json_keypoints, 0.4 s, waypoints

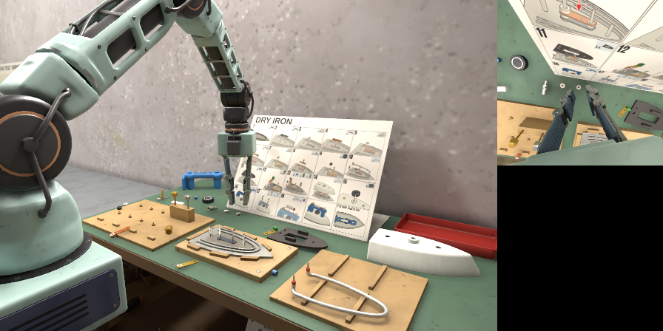R 592 130 896, 0 0 -100, 47 -88 0, 27. Base. Camera -108 -480 1204, 75 62 -23, 63 -78 -2
{"arm": {"points": [592.3, 129.8, 1015.6, 580.9, 150.6, 895.6, 603.0, 108.9, 895.5]}, "base": [0.0, 0.0, 0.000]}

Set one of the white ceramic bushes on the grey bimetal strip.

{"arm": {"points": [593.6, 133.9, 1006.2, 587.0, 156.7, 886.2, 599.6, 111.2, 886.2]}}
